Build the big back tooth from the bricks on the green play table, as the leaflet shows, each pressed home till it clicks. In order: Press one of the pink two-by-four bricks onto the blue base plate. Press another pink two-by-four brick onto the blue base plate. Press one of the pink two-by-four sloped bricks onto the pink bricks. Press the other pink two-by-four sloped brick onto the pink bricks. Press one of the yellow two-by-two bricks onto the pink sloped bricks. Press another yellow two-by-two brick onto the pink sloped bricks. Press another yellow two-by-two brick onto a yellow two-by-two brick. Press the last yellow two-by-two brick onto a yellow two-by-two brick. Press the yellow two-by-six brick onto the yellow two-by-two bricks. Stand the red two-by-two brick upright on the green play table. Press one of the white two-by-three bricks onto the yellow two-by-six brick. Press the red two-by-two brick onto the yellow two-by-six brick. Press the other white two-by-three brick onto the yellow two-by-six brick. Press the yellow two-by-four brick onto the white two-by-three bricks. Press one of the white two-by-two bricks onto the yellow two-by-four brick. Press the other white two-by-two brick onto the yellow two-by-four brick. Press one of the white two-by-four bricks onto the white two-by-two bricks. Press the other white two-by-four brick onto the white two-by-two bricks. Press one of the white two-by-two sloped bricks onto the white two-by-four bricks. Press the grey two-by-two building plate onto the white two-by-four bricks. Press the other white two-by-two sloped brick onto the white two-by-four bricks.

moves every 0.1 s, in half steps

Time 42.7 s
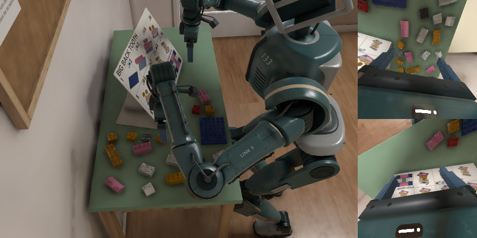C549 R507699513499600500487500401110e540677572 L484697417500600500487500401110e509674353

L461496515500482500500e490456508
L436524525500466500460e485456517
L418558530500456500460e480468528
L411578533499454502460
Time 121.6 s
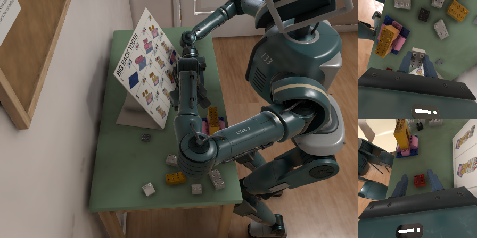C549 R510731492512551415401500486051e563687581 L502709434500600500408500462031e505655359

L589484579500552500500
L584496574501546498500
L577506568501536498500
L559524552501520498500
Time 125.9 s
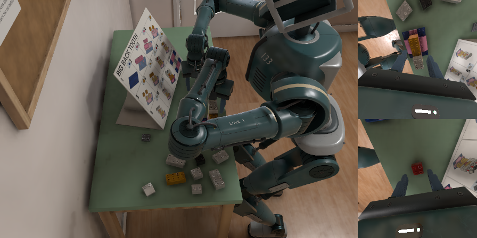C549 R510729492500600500401500486051e531674564 L523707442500600500409500541052e499655371

hold
L500500500
hold
R498504499
R498522499
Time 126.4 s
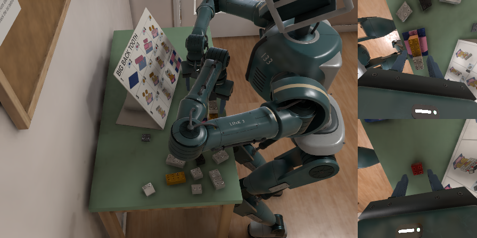C549 R509729492500600500401500486051e531674564 L523707442500600500409500541052e500655370

R500540500
R500546500
R500544500500500500469
R498530499
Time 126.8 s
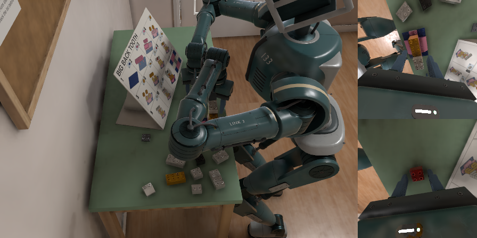C549 R509739493500600500401500486047e531678564 L523707442500600500409500541052e500655370

R498516499
hold
hold
hold
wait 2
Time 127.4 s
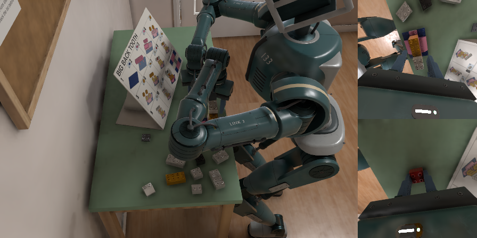C549 R509740492500600500401500486031e532679564 L523707442500600500409500541052e500655371

R502488501e496486499
R501474504
R501456519
R503448536
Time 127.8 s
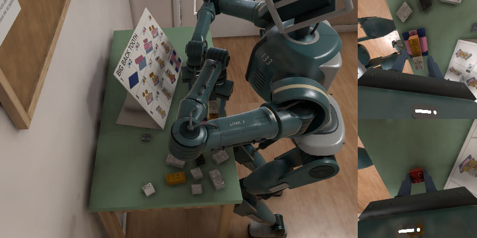C549 R509735494500600500401500486031e532676565 L523707442500600500409500541052e500655371

R507456545
R506470549
R504484538
R504492526
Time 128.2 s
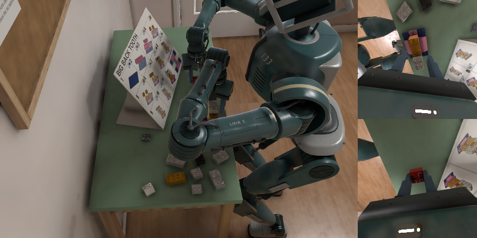C549 R511728503500600500401500486031e540672572 L523707442500600500409500541052e500655371

R501498513
hold
R500500500
hold
B499500501
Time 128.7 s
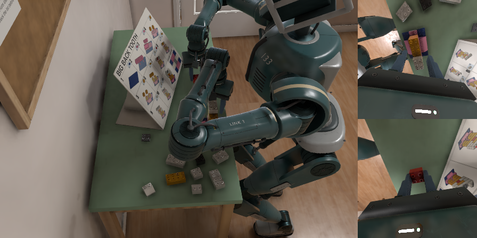C549 R511728505500600500401500486031e541671573 L523707442500600500409500541052e500655370

B497500509
B493501525
B488502543
B483503557
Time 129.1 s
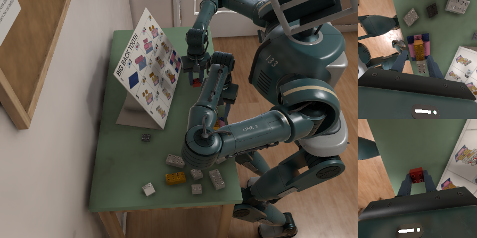C549 R510728497500600500402500478031e536671569 L528707435500600500406500533052e508655364

B480503565
B480503568
B481503566
B484502557
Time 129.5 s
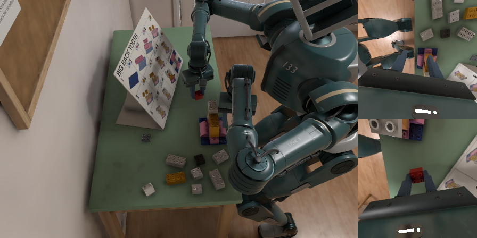C549 R511728480500600500408500462031e523671554 L539707423500600500401500517052e534655348

B487502543
B492501526
hold
hold
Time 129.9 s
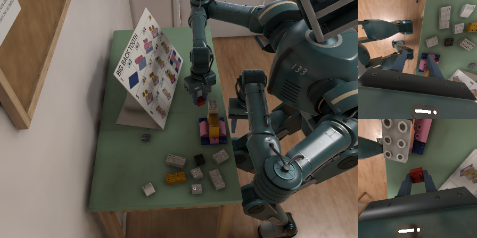C549 R512727472500600500411500454031e517671547 L546707417500600500400500508052e547655342

hold
hold
hold
R500488500 L499488496
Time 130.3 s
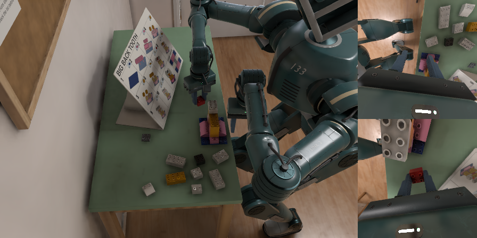C549 R512727473500600500411500454031e518671547 L545707417500600500400500508052e547655342

R501472498 L497480487500504500500
R502444494 L493490463500520500500
R505422487500504500500 L489512439500538500500
R513410464500516500500 L487532424500548500500
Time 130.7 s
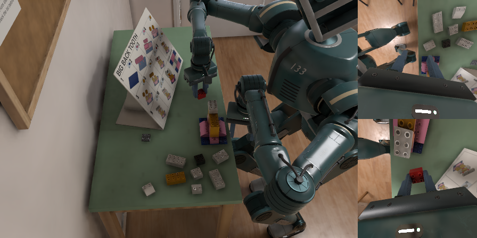C549 R513714471500600499410499456031e517667546 L544706408500600500403500526052e553656336

R523412442502528499500 L489544425500548500500
R531436419502540499500 L488546435498540499500
R536466408500548500500e459464403 L491542448498530499500
R536502410500546500500 L494532467
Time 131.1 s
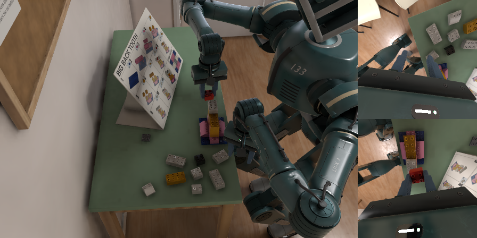C549 R520703454500600500401500484031e508659529 L542715396500600500413500550052e565663326

R533526422500538500500 L498524483
R520544447500522500500 L499512496
R511552474498508499500 L500504500
R504542491
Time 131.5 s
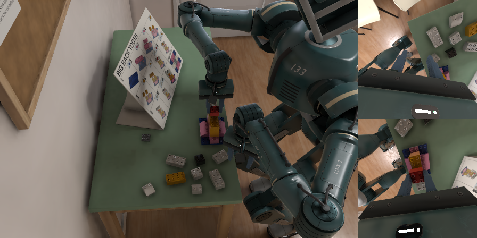C549 R524712444500600500400500498031e505661516 L541718395500600500414500550052e567665324

R501528498
R500516500 L500500500500502500500
R500510500
L500500500500500500500
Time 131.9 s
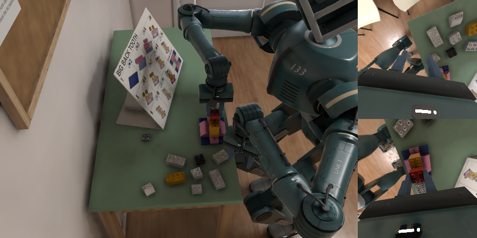C549 R524715444500600500400500498031e505663516 L541718395500600500414500551052e567665324

hold
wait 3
R500502508499500502500
R500504515
R500508515
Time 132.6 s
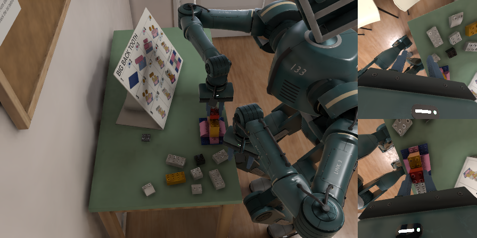C549 R524716445499600500400499498031e505664518 L541718395500600500414500551052e567665324

R500510506
R499510502
R499510502
R499510502
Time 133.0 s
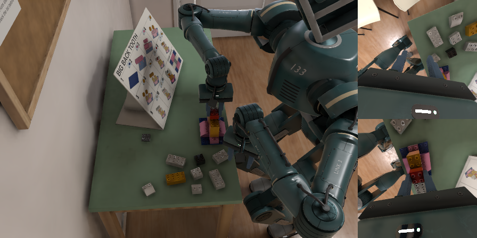C549 R524718446499600500400499498031e505665519 L541718395500600500414500551052e567665324

R500510500
R500514500
R502518501
R502516501
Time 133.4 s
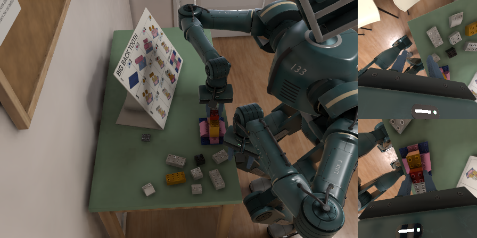C549 R524719446499600500400499498031e505666519 L542718395500600500414500551052e567665324

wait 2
R500510500
R500506500
R500502500
R500500500500500500521
hold
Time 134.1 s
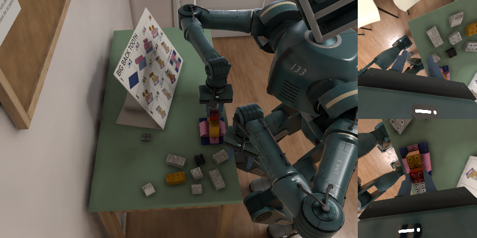C549 R524719446499600499400499498031e505666519 L541718395500600500414500551052e567665324

hold
hold
hold
hold
R501498498
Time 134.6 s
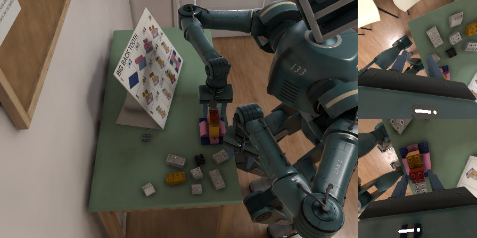C549 R524719446499600499400499498052e505666519 L541718395500600500414500551052e567665324

R499488498
R495474497500502500500 L500498500
R477460486500508500500 L499488504
R456456472500518500500 L496480509500502500500
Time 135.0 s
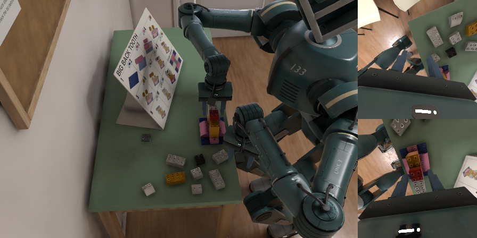C549 R522714445499600499400499500052e505663518 L541717395500600500414500551052e567665324

R433470458500534500500 L485480525500516500500
R418488450500548500500 L476486543500532500500e450488534
R409504445500556500500 L469502562500546500500e433496551
R409512443500558500500 L465520570500552500500e429508558
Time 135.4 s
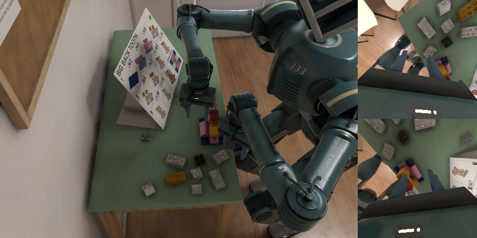C549 R506710435500600500405500530052e504661510 L537714403500600500426500567052e558663331

R409520443500558500500 L466538568500550500500e435516558
R411522446500556500500 L470546558500542500500e451522551
R416522449499550502500 L479550540502524501500
R424520451499544502500 L488550524502510501500
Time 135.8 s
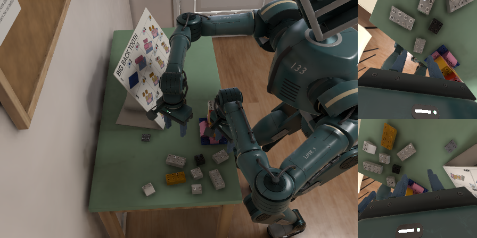C549 R488714424501600500424500565052e504662497 L531723415500600500448500585052e547667342

R436520459499532502500 L496542509
R448514468499520502500 L499526504
R462510478499510502500 L500512500499500502500
R477508486
